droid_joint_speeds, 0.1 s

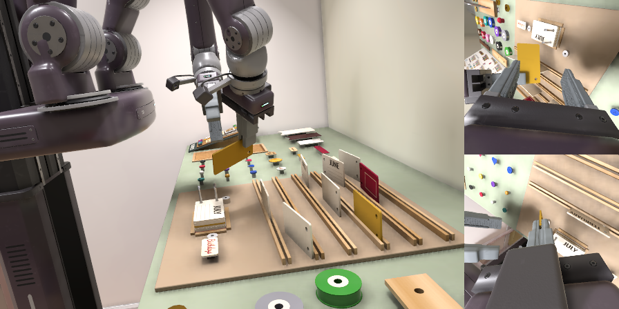R joints 8 3 57 98 48 40 -80, 349 -121 149, -4 48 -87, 50 -75 -44, 2. L joints -17 24 24 132 106 45 -91, 289 -40 168, -1 -71 -70, 2 70 -71, 70. Torso joints 748. Base. Camera 275 -832 292, 5 97 -23, 99 -9 -12

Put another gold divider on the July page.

[0.12, 0.07, 0.06, 0.03, 0.37, 0.16, 0.20, 1.00, 0.00, 0.00, -0.01, -0.01, -0.01, 0.00, 0.01, 0.25, 0.000, 0.000, 0.000, 0.00]
